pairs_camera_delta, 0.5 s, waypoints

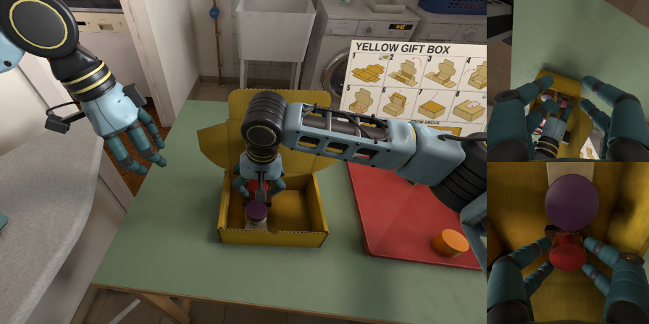R 35 57 533, 0 56 83, -100 -3 2, 40, tips 19 -28 130, 19 28 131, -19 28 130, -19 -28 130. L -170 -13 409, 26 66 71, -30 -64 71, 35, tips 19 26 131, 19 -25 131, -19 -25 131, -19 25 131. Base. Head 2 47. Camera 491, 0 -68 -73

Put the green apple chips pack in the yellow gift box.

R: position x=+1 y=+0 z=-1 rotation rx=+0.0 ry=-0.3 rz=-0.1 grip=+1 thumb thumb_x=+0 thumb_y=-1 thumb_z=+0 index index_x=+0 index_y=+1 index_z=+1 middle middle_x=+0 middle_y=+2 middle_z=+1 ring ring_x=+0 ring_y=-2 ring_z=+1 | L: position x=+0 y=+0 z=+0 rotation rx=-0.4 ry=-0.2 rz=+0.0 grip=-1 thumb thumb_x=+0 thumb_y=+0 thumb_z=+0 index index_x=+0 index_y=+0 index_z=+0 middle middle_x=+0 middle_y=+0 middle_z=+0 ring ring_x=+0 ring_y=+1 ring_z=+0 | base forward=+0 left=+0 turn_left=+0.0
